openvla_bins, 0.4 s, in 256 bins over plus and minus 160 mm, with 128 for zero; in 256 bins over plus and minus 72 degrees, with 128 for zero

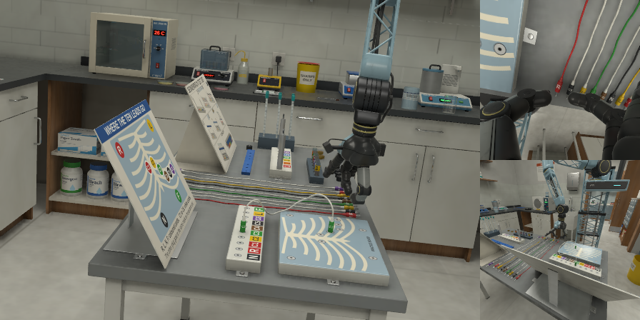R 292 97 1575, -12 93 35, -17 -37 91, 25, tips 0 -25 157, 30 125 157, 0 23 160, -30 122 159. Camera 1298, 9 -97 -24

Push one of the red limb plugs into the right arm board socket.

125 153 135 128 129 128 42 128 128 128 128 128 128 128 128 128 128 128 128
